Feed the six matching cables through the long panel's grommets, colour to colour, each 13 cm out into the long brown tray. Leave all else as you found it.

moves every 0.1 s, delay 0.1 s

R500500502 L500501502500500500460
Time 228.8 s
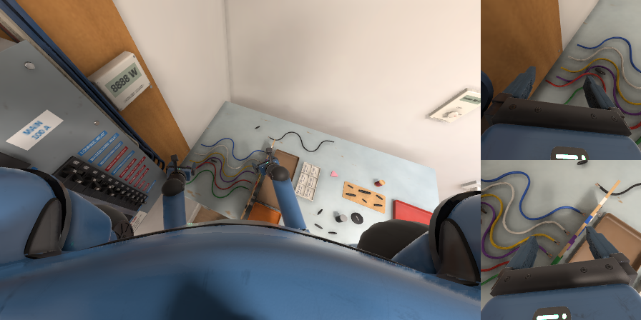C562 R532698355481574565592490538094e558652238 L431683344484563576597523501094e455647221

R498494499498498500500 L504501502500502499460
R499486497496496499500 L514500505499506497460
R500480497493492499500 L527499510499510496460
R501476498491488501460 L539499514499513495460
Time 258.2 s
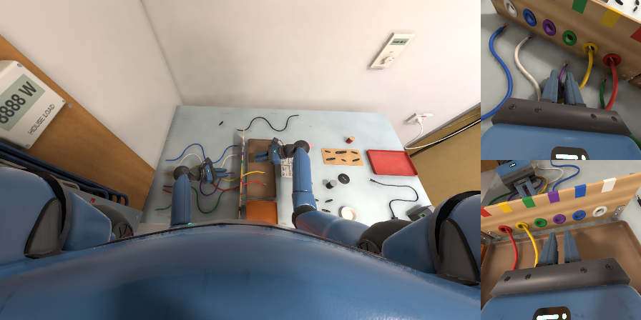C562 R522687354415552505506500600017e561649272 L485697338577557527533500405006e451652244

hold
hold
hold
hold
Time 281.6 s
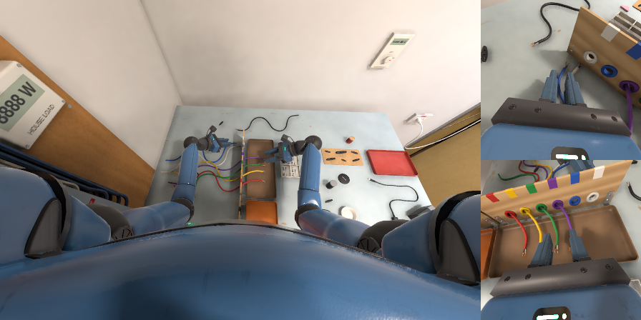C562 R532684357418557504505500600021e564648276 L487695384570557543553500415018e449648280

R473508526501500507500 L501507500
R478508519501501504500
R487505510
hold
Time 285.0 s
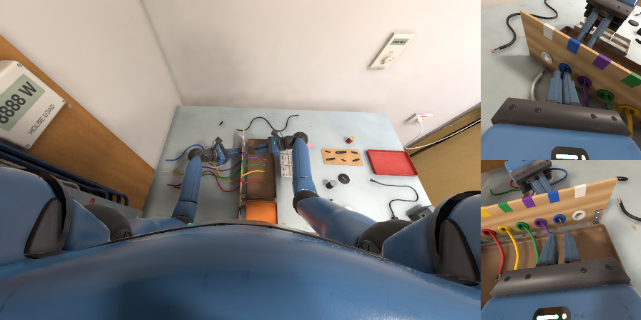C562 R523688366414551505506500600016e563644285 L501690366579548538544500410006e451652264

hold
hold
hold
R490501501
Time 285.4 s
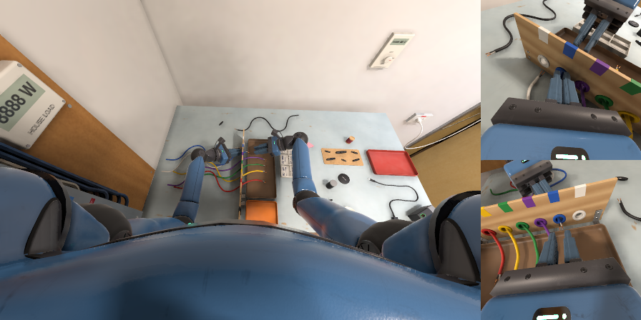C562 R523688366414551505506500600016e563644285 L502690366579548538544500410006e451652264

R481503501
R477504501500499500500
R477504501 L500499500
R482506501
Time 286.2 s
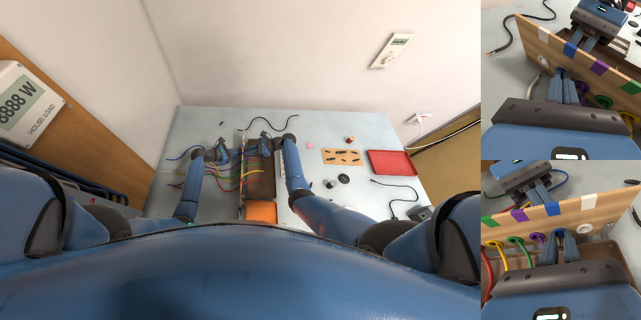C562 R510692367414551504505500600016e559644286 L502690366579548538544500410006e451652264

R500500499500500500484
hold
hold
hold
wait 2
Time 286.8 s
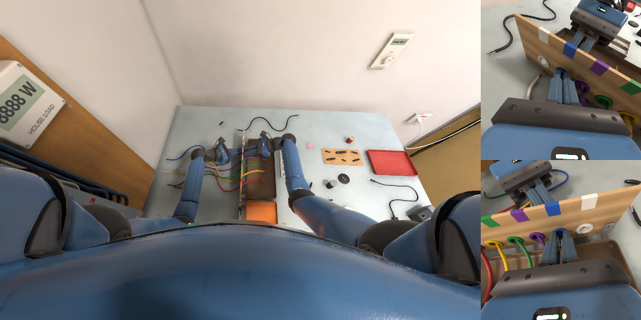C562 R510692367414551504505500600008e559644286 L502690366579548538544500410006e451652264

hold
L500500499
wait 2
L500500499500501500513
hold
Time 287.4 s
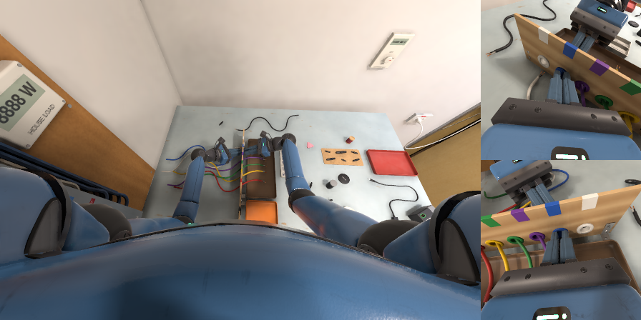C562 R510692367414551504505500600008e559644286 L502690366579548538543500410006e451652264

hold
hold
hold
hold
R502500500 L499498500
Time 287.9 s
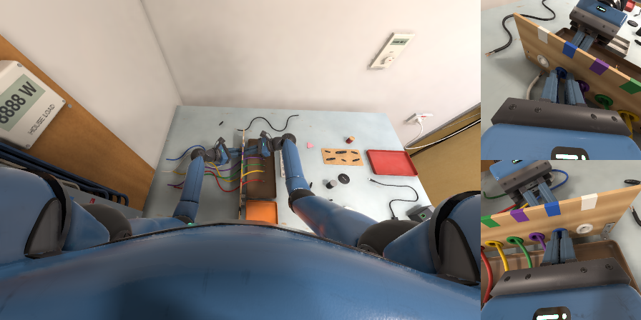C562 R510692367414551504505500600008e559644286 L502690366579548538543500410019e451652264

R509500499499500498500 L492492498
R518500499499500496500 L483486497499501501509
R526500498500500494500 L474486503499502503500
R531500498500500493500 L468489510499504504500
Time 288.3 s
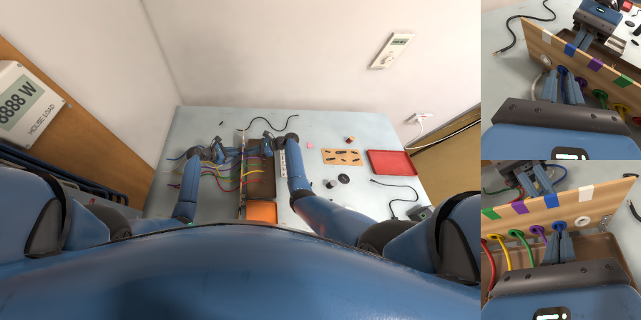C562 R517692366417556504505500600007e560644286 L495685366579550536542500409021e450652265

R536501498499500492500 L466495516498505504500
R539502498499500491500 L468501519498505505500
R537502498500500492500 L473506518498504505500
R533501498500500493500 L478508513498503504500
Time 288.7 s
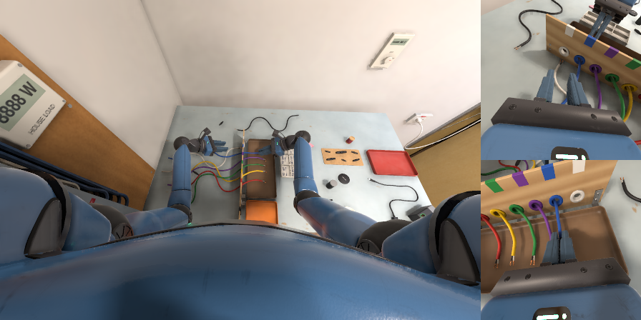C562 R534692365424565504506500600007e564644284 L481686373578556529535500406028e447649276

R526500498 L488505507
R518500499 L496501502
R504502499 L500499500500500500500
R492504500
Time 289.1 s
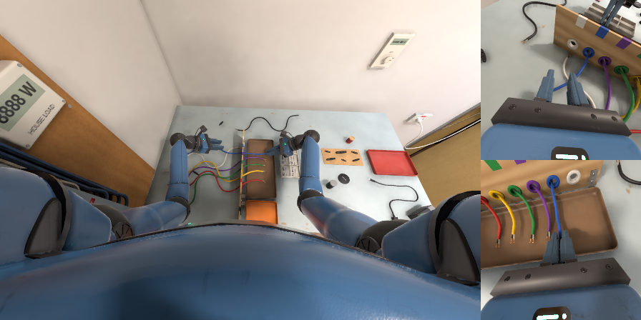C562 R541693365427568504506500600007e566644285 L477687375577557528534500406028e445648280

R487505501
R487504501500500500511
R491502500
hold
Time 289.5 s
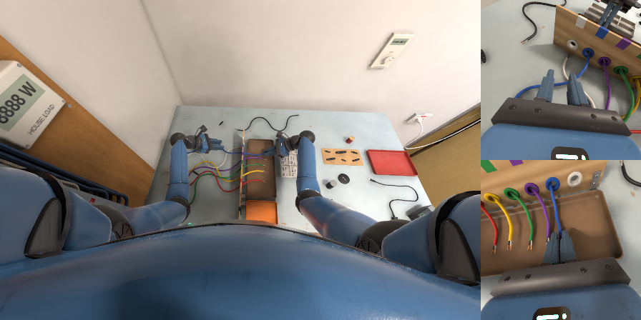C562 R536695365427568504506500600007e565644285 L478687375577557527534500406028e445648280

hold
hold
hold
hold
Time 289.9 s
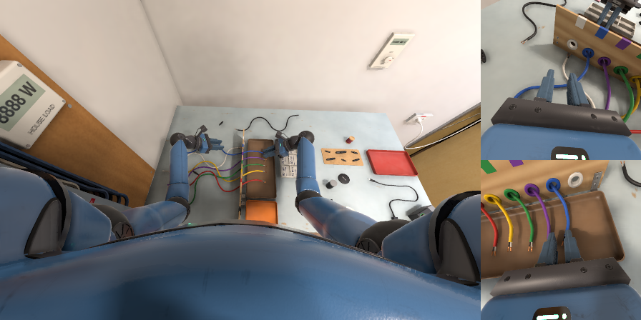C562 R536695365427568504506500600018e565644285 L478687375577557528534500406028e445648280

hold
R501498500
R505492499
R509484499500500500533
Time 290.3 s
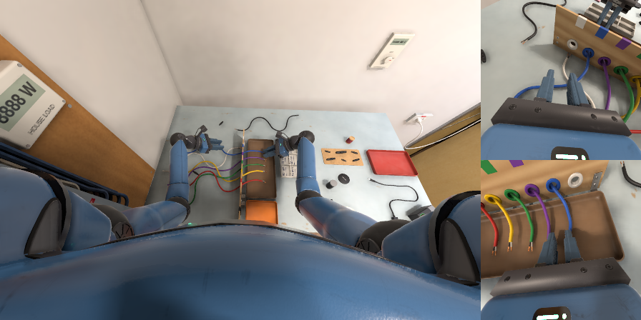C562 R537693365427568504506500600018e565644285 L478687375577557528534500406028e445648280

R512480500
R515479500
R515481499
R513485499
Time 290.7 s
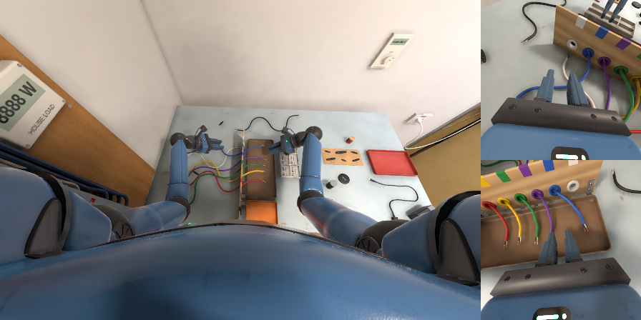C562 R543684365427568504506500600031e567644285 L478687375577557528534500406028e445648280

R508491499
hold
hold
hold
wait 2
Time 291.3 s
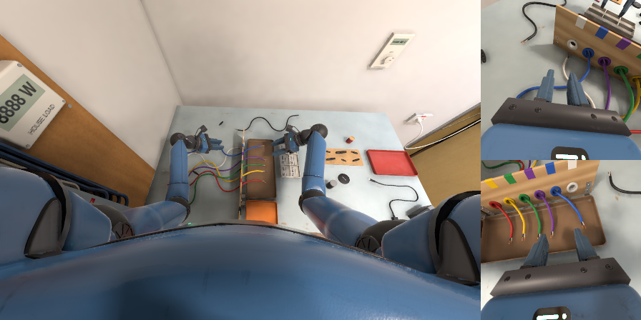C562 R545682365427568504506500600051e568644285 L478687375577557528534500406028e445648280

R491501506500500502465 L510503501500498500494
R482503512500500505500 L520505503500497500500
R476504517500500507500 L525507504500496500500
R473504519501499508500 L525510504500495500500
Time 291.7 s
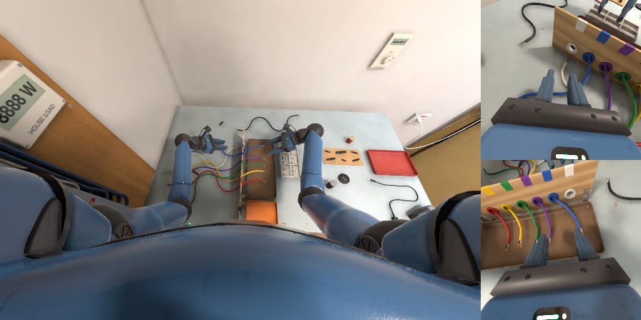C562 R538684369422563504505501600041e567642289 L485689376576557531538500407027e447649279

R471505518501500509500 L520514502
R472507516500500509500 L512517501501498500500
R475508512501500506500 L506515501
R479507509501501504500 L502512500
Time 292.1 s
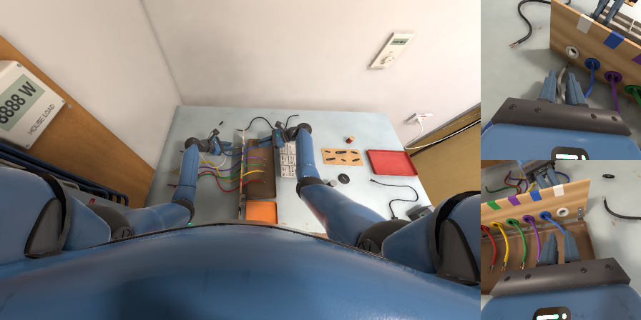C562 R526687376415553503504501600016e565637297 L491696377575557534541500409022e449649278

R488504505 L501506500
R497501501
hold
L500500500500500500478
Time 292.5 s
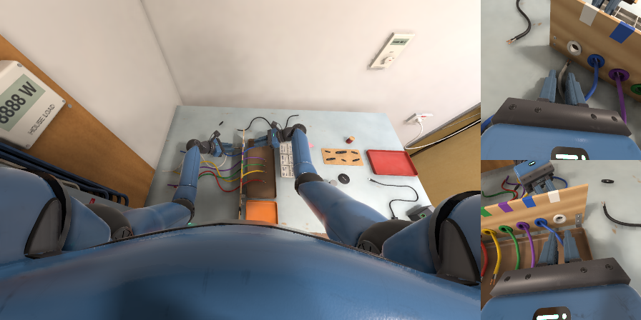C562 R523688378414552504505500600016e564636299 L492697377575557534541500409022e449649279

hold
L500500500
hold
hold
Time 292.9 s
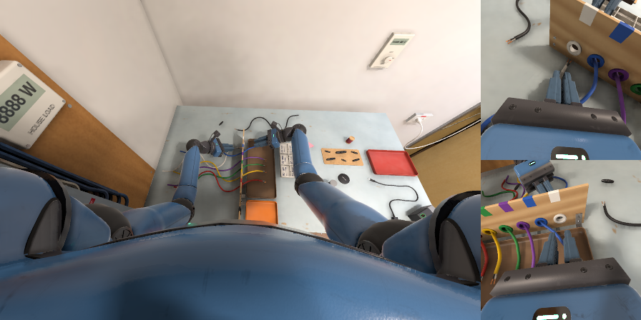C562 R523688378415552504505500600016e564636299 L492697377575557534541500409006e449649279

hold
hold
hold
L497491501501498498500
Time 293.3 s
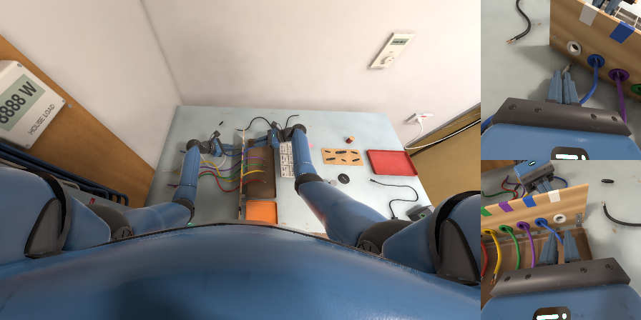C562 R523688378414552504505500600016e564636299 L492697377575557534541500409006e449649279

L493483502502495495500
L489483503503493494500
L487486504503493494500
L492492502502496496500
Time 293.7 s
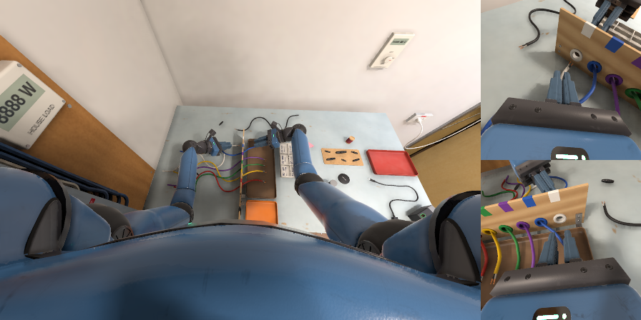C562 R523688378414552504505500600016e564636299 L487691378576550543549500413006e448650274

hold
hold
L507501499
L514501497
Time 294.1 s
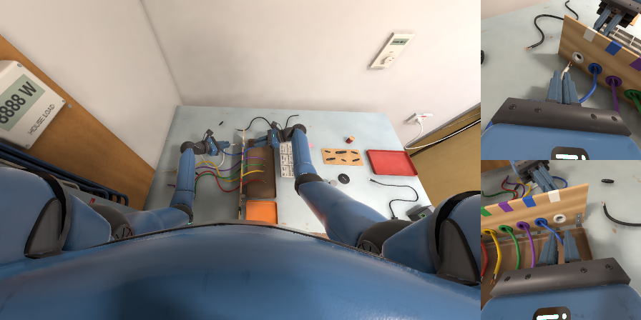C562 R523688378415552504505500600016e564636298 L488690378576548544550500413006e448650274

L518500497
L519499498
L519499499
L519499500
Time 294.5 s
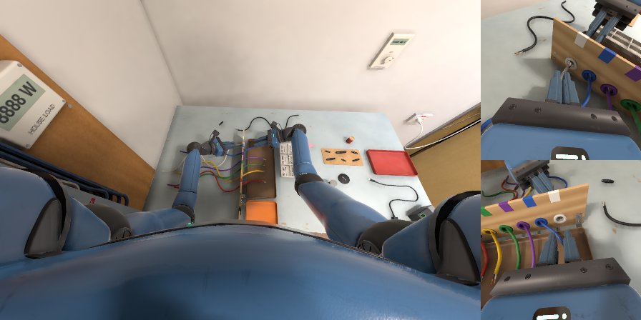C562 R523688378415552504505500600016e564636299 L496690378576549544550500413006e450650273

L518499500
L515499499
L509500499
hold
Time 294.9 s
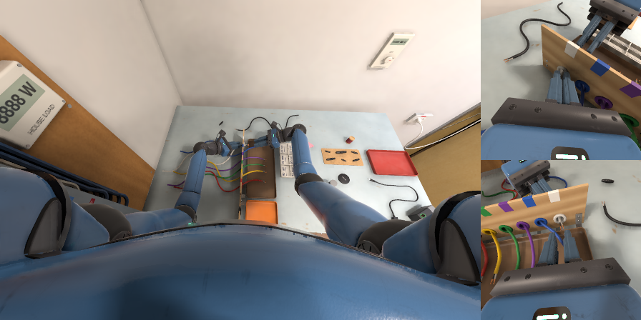C562 R523688378414552504505500600016e564636298 L502690377576549544550500413006e451650273

hold
hold
R490501501
R480502502
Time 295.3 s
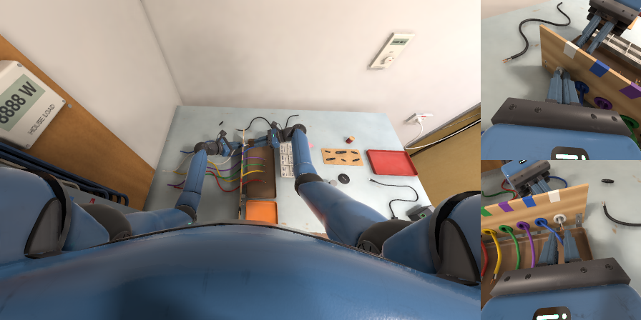C562 R521688378414552504505500600016e563636299 L502690378576548544550500413006e451650273

R477503502
R478504502
R483507501501500500500
R489508501
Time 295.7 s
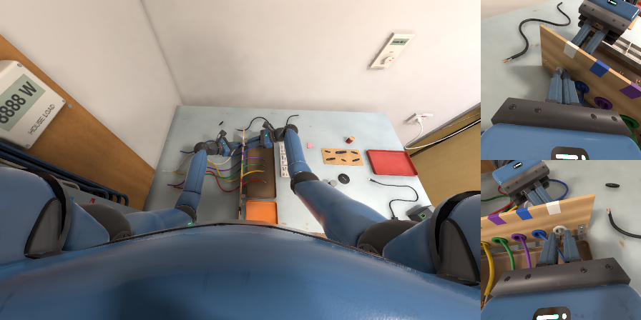C562 R512690379415552504505500600016e560636300 L503690378576548544550500413006e452650273

R495505500
hold
hold
R500499500500500500484
hold
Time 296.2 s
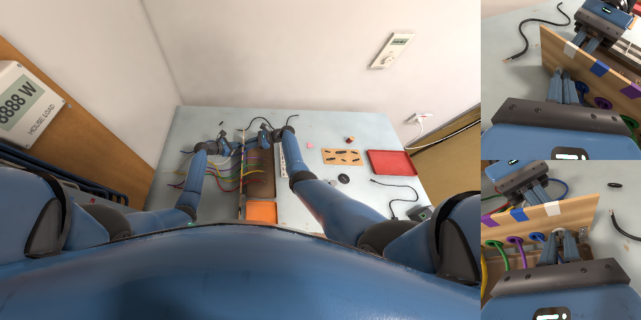C562 R511692379414552504505500600016e559635300 L502690378576548544550500413006e452650273

R500500500
hold
hold
hold
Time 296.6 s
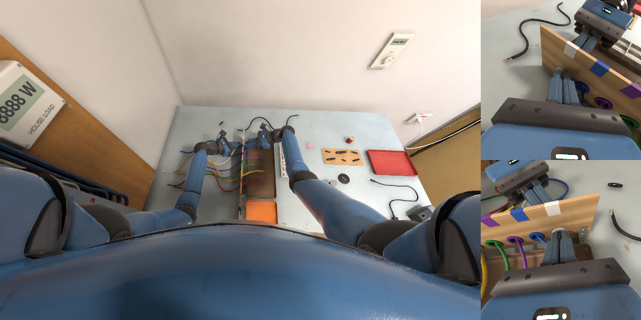C562 R511692379414552504505500600007e559635301 L502690378576548544550500413006e452650273

R500499500500500500500
hold
hold
L500500499500500500513
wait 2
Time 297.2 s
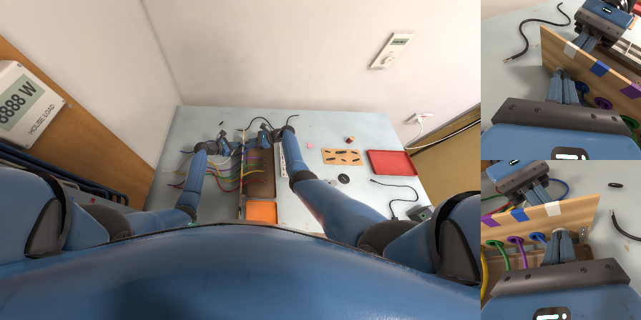C562 R511692379414552504504500600007e559635301 L502690378576548544550500413007e452650273

L500499500
hold
hold
R501500499 L500498499
R509500499500500498500 L494492496
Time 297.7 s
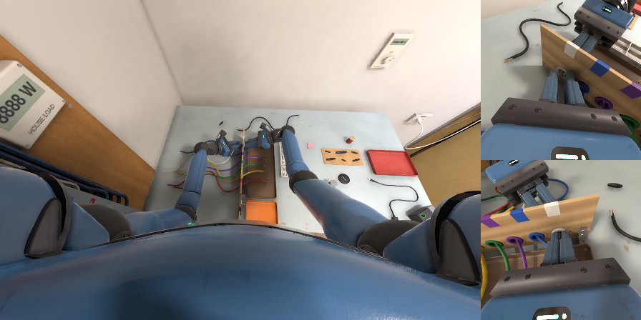C562 R511692379414552504505500600007e559635301 L502690378576549544550500413018e452650273

R519500499500500496500 L486484493500501500509
R526500498500500494500 L480480490499506501500
R531500498499500493500 L476477488499511502500
R537501498499500492500 L473476488499513503500
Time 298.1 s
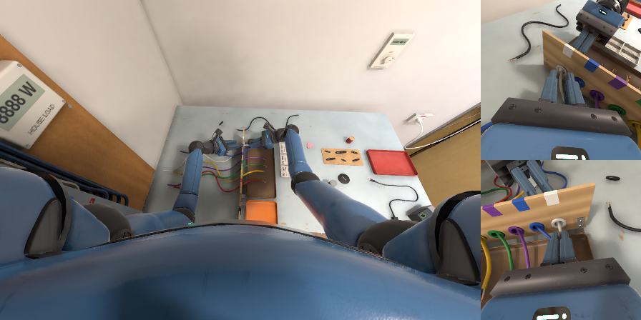C562 R520692378418557504505500600007e562636299 L495683374578550539545500411019e450651272

R540502498499500491500 L471476489498514504500
R538503498500500492500 L471477489498514504500
R533502498500500493500 L472481489499513503500
R526501498 L473489489499512503500
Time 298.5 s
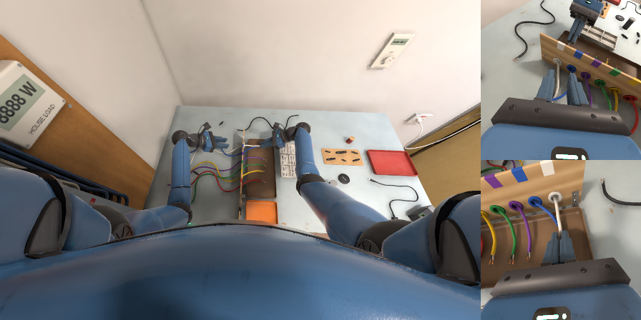C562 R536693377425566504505500600007e567637298 L483673369581555522526500403028e446649278

R518500499 L476495491499510502500
R504502500 L486498495
R492504500
R487504500 L500500499
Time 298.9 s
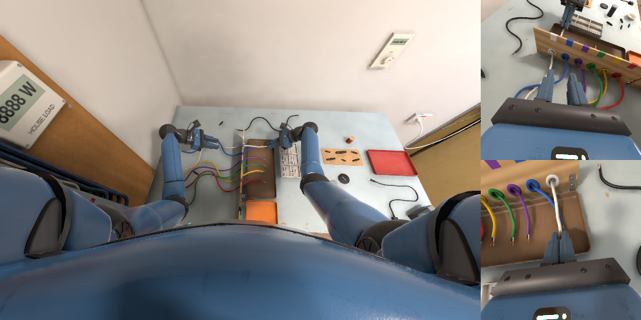C562 R541693377427568504505500600007e568636298 L474671366582556513515500401028e444648281

R487503500500500500512
R492502500
hold
R499500500
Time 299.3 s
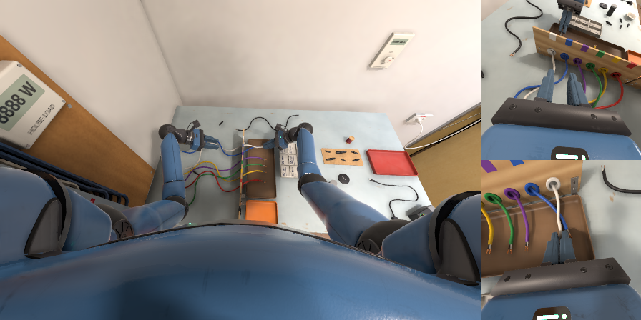C562 R537695377427568504505500600007e567636298 L474671366582557513515500401028e444648281

hold
L500500500
hold
hold
